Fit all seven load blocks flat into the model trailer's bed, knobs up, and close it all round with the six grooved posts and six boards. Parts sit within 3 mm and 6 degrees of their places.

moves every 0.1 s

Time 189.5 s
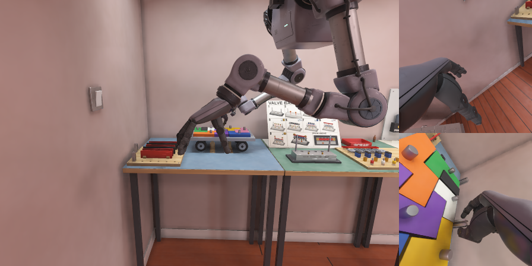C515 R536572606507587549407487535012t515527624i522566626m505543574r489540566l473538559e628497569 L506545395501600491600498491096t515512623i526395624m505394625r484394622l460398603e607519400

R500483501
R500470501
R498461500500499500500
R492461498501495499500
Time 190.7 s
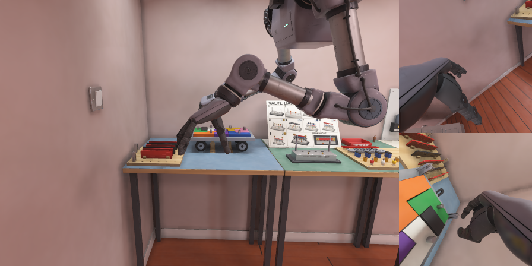C515 R509557598484583553401487491012t515527624i522566626m505543574r489540566l473538559e619499574 L506545395501600490600498491096t515512623i526395624m505394625r484394622l460398603e607519400

R470511491502486502500
R479509494501490501500
R486506496500493500500
R494503498500496500500
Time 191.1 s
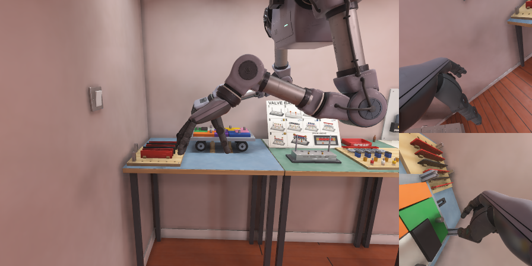C515 R498560595474582551404486474012t515527624i522566626m505543574r489540566l473538559e612506568 L506545395501600490600498491096t515512623i526395624m505394625r484394622l460398603e607519400

hold
hold
R500500500
B500500501
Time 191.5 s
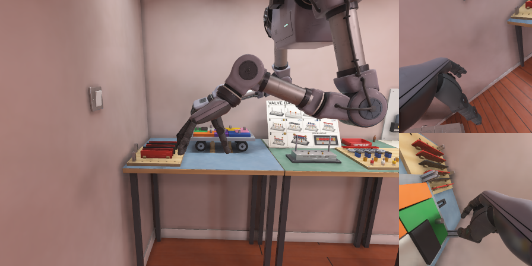C515 R498560595473582551405485473012t515527624i522566626m505543574r489540566l473538559e612506568 L506545395501600491600498491096t515512623i526395624m505394625r484394622l460398603e607519400

B500500509
B500500523
B500500539
B500500553
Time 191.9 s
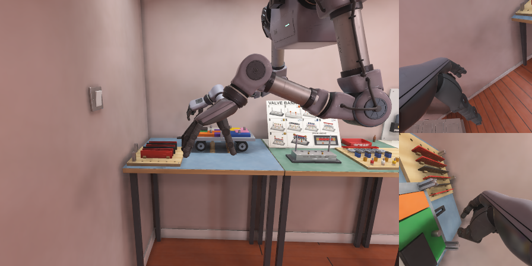C515 R490560589470582549407485467012t515527624i522566626m505543574r489540566l473538559e605506569 L511545390502600491600498497096t515512623i526395624m505394625r484394622l460398603e611519401

B500500562
B500500568
B500500571
B501500567
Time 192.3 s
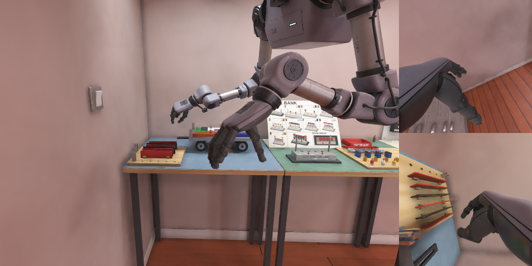C515 R468561566461582542415486450012t515527624i522566626m505543574r489540566l473538559e584506569 L528545374503600491599498517096t515512623i526395624m505394625r484394622l460398603e624519405

B501500559
B500500548
B500500535
B500500518
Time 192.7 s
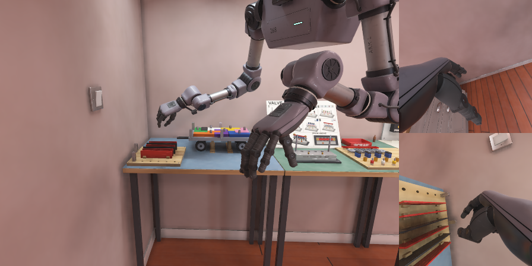C515 R454561545455582536423486437012t515527624i522566626m505543574r489540566l473538559e569506566 L542545365505600492595498531096t515512623i526395624m505394625r484394622l460398603e633519410

hold
hold
hold
hold
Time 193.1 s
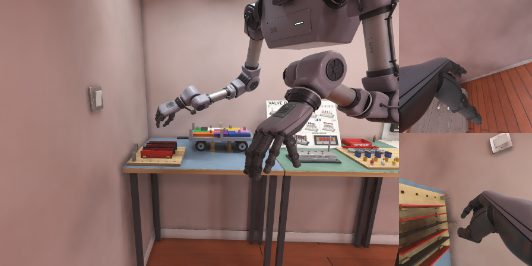C515 R454560544455582535424485437012t515527624i522566626m505543574r489540566l473538559e568506566 L543545365505600492595498532096t515512623i526395624m505394625r484394622l460398603e633519410

R499500499
R496502497500498500500
R492505494500495501500
R487508489501492501500
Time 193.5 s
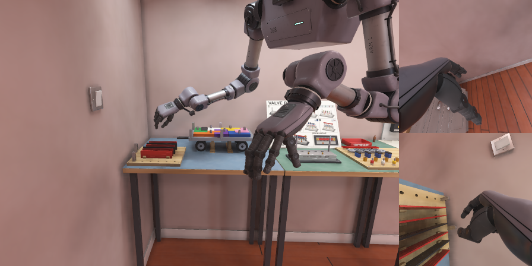C515 R451562542453582533427485433012t515527624i522566626m505543574r489540566l473538559e567507564 L543545365505600492595498532096t515512623i526395624m505394625r484394622l460398603e633519410

R483511485501489501500
R478514481501486502500
R474515479501485502500
R473516478501484502500
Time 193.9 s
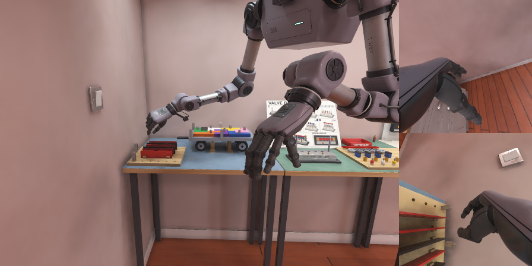C515 R441568534445580524443485419012t515527624i522566626m505543574r489540566l473538559e559512556 L543545365505600492595498532096t515512623i526395624m505394625r484394622l460398603e633519410

R473516477501483502500
R474516478501483502500
R474515479500484502500
R476514481500485502500
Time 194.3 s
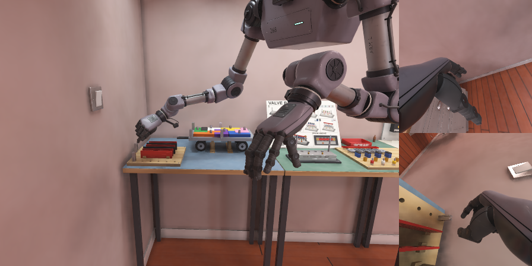C515 R429575524438577511464484408012t515527624i522566626m505543574r489540566l473538559e544513549 L543545365505600492595498532096t515512623i526395624m505394625r484394622l460398603e633519411

R480511483500488501500
R487508488500491501500
R491505492500494501500
R496502497500497500500
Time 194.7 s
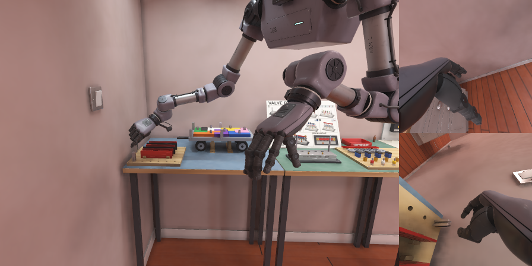C515 R423578519435576504475484405012t515527624i522566626m505543574r489540566l473538559e533511544 L543545365505600492595498532096t515512623i526395624m505394625r484394622l460398603e633519410

R499501499
R500501500
hold
hold
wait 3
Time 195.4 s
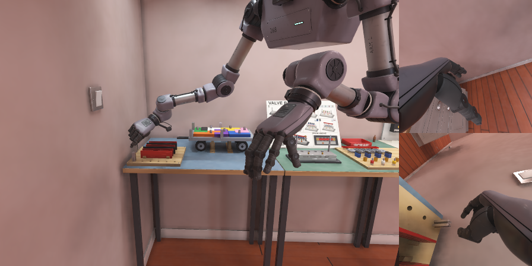C515 R423578519436577503476484404012t515527624i522566626m505543574r489540566l473538559e532511544 L543545365505600492595498532096t515512623i526395624m505394625r484394622l460398603e633519410

R500506500
R500514500
R500519500
R500520500500499500500
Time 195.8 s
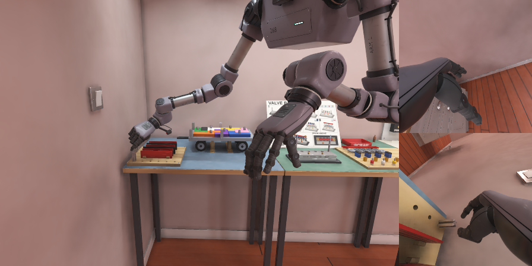C515 R423583519436577503476484404012t515527624i522566626m505543574r489540566l473538559e530510541 L543545365505600492595498532096t515512623i526395624m505394625r484394622l460398603e633519410

R500519501
R500514501
R500508500
hold
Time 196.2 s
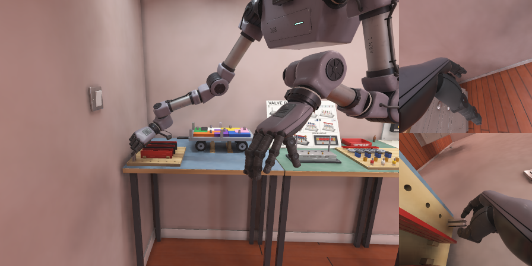C515 R423589519436576503476483404012t515527624i522566626m505543574r489540566l473538559e525509538 L543545365505600492595498532096t515512623i526395624m505394625r484394622l460398603e633519410

hold
Rt500501500i500498500
Rt500504500i499495500
hold
Rt500504501i499494500
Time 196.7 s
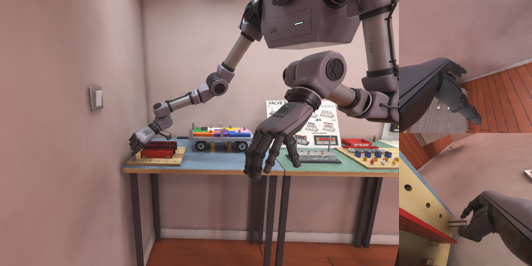C515 R423590519436577503476484404007t515530624i522562626m505543574r489540566l473538559e524509538 L543545365505600492595498532096t515512623i526395624m505394625r484394622l460398603e633519410

Rt500503501i499494500
Rt500504500i499494500
Rt501502499i500497499
Rt501507498i499494497m500500499r500500499l500500499
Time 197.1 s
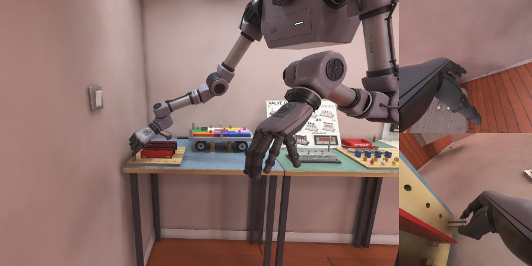C515 R423589519436577503476484404004t515532625i521558627m505543574r489540566l473538559e525509538 L543545365505600492595498532096t515512623i526395624m505394625r484394622l460398603e633519410

Rt501510497i499491496m500500497r500500497l500500497
hold
Rm500500497r500500497
Rm500500497r500500497l500500498
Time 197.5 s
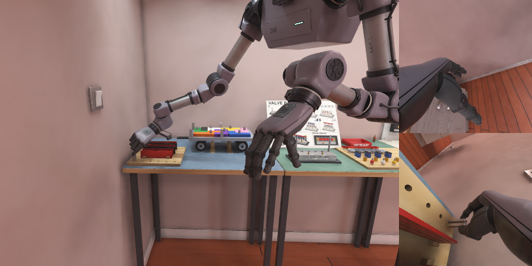C515 R423590519436577503476484404003t514533624i521557625m505543571r489540562l473538556e524509538 L543545365505600492595498532096t515512623i526395624m505394625r484394622l460398603e633519410

Rm500500497l500500498
R500500501m500500497r500500497l500500498
Rt502509498m500500497r500501497l500501498
hold
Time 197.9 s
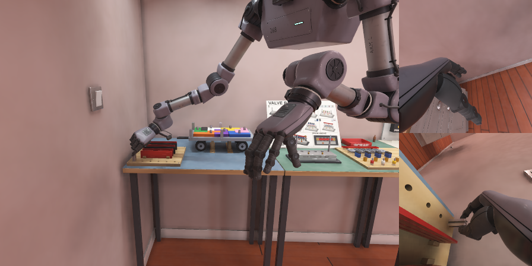C515 R423590519436577503476484404003t514533624i521558626m505543567r488541559l473539554e524509538 L543545365505600492595498532096t515512623i526395624m505394625r484394622l460398603e633519410

R500500501m500500497r500501498l500501498
hold
Ri499491497m500501497r500501498l500501498
R500497500
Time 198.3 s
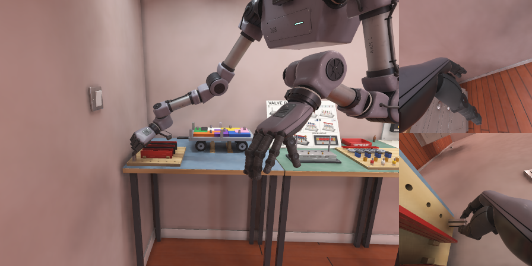C515 R423589519436577503476483404003t514533624i521558626m505544564r488542557l472540552e524509538 L543545365505600492595498532096t515512623i526395624m505394625r484394622l460398603e633519410

R500492500
R500488501
R500486500
R500483500
